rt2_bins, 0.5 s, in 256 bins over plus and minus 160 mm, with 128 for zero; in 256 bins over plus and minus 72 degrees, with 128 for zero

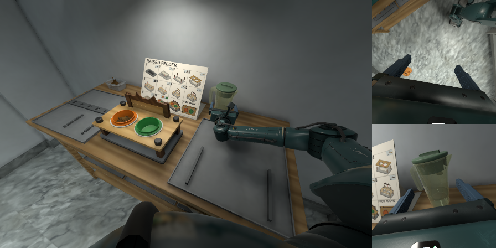R 626 -364 130, 87 -48 -6, -48 -88 1, 106. L 243 414 274, 1 0 -100, -98 -18 -1, 110. Base. Head -15 42. Camera 110 -22 531, 72 -20 -67, -26 -96 0

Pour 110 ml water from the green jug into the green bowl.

0 131 127 113 128 128 128 10 128 128 128 128 128 128 0 128 128 128 128 128
